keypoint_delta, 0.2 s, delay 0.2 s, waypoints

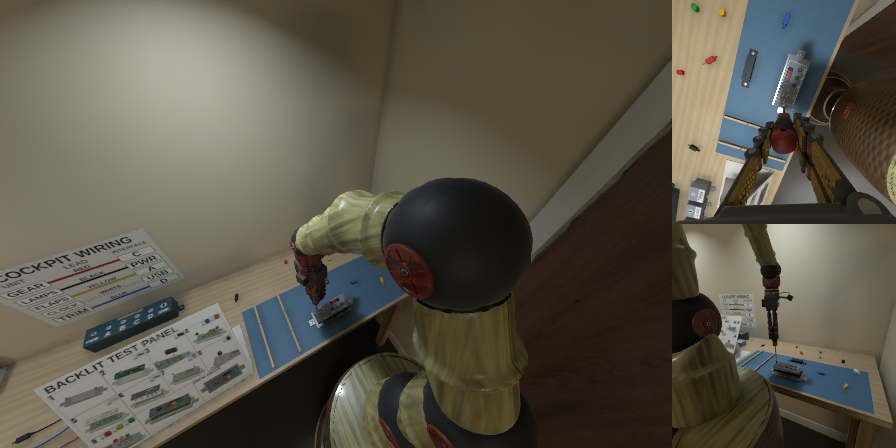R -73 711 374, 0 100 0, 78 0 -63, 31. Base. Camera 1777, 0 71 71, 100 0 0

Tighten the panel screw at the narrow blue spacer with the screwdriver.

R497502502545500510459500490 B500499500
